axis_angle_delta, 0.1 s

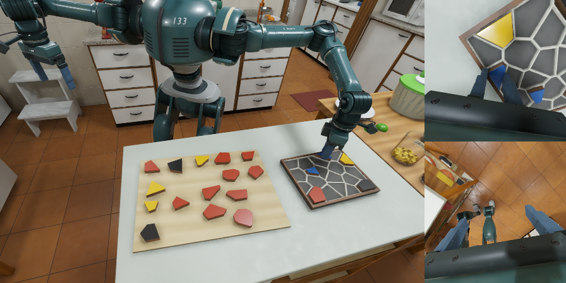R 385 -263 1082, 0 0 -100, 0 -100 0, 110. L 161 639 914, 0 1 -100, 100 -8 0, 29. Base. Camera 792 432 1441, -68 -24 -69, -37 93 5

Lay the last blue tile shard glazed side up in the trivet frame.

right position: 0.0 0.0 0.0
left position: 0.0 0.0 0.0; gripper: 4.4
base: 0.0 0.0 0.0
